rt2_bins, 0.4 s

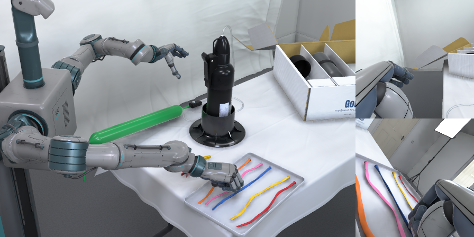R 700 -139 22, 44 3 -90, 90 5 44, 0, tips 22 45 80, 18 50 119, 6 36 87, -9 31 78, -20 32 71. L 466 406 167, 60 22 -77, -13 -92 -37, 93, tips 15 10 122, 21 -104 119, 4 -105 123, -12 -106 119, -28 -101 99. Camera 694 -1348 1007, -12 85 -52, 99 14 1

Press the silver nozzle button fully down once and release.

0 126 130 124 128 128 128 255 128 128 128 128 128 128 128 128 128 128 128 128 128 128 128 128 128 128 128 128 128 0 128 128 128 128 128 128 128 128 128 128 128 128 128 128 128
